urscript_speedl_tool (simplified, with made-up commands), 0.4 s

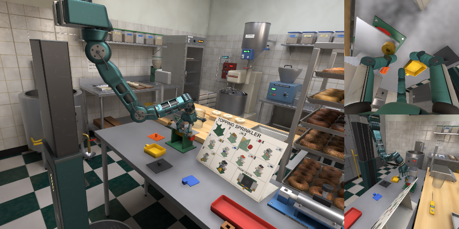R 111 482 1097, -14 98 15, -69 1 -72, 38, tips 0 -21 150, 26 15 152, -26 15 152. Base. Camera 634, 2 32 95, 100 -6 0

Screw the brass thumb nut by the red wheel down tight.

speedl(in_tool([-0.024, -0.005, 0.006, 0.00, 0.00, 0.00]), a=5)
rq_move(179)
set_thumb([0.000, 0.000, 0.000])
set_index([0.000, 0.000, 0.000])
set_middle([0.000, 0.000, 0.000])
set_base([0.001, 0.000, 0.004])
